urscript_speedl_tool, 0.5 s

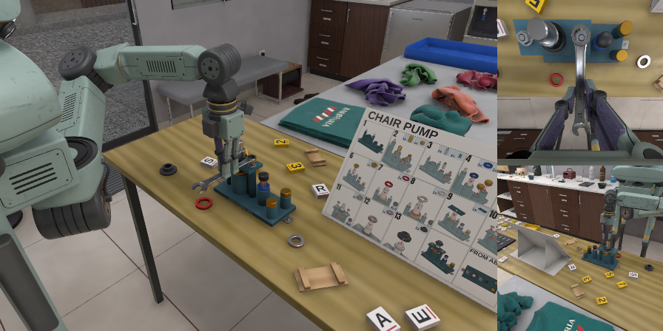R -64 452 697, 0 100 0, 71 0 -71, 16. Base. Camera 598, -1 54 84, 100 2 0

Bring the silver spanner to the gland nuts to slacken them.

speedl(in_tool([-0.001, 0.005, 0.010, -0.01, 0.01, -0.05]), a=5)
rq_move(237)
set_base([0.000, 0.000, 0.000])
